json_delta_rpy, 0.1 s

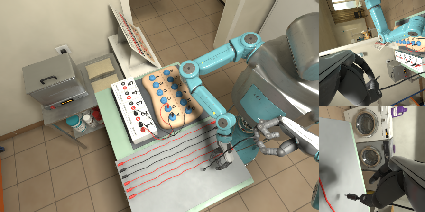R 480 79 964, 60 0 -80, 0 100 0, 18, tips 15 24 125, 15 70 126, 7 44 74. L 478 92 1384, 73 -42 -53, 50 87 0, 1, tips 19 -34 107, 20 -55 107, 6 -45 63. Base. Camera 757 87 1896, -22 -39 -89, -83 56 -3

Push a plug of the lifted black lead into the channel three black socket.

{"right": {"position": {"x": 6.5, "y": -3.6, "z": -2.1}, "rotation": {"roll": -0.3, "pitch": 0.4, "yaw": 1.5}, "grip": 0.19}, "left": {"grip": 0.00}}
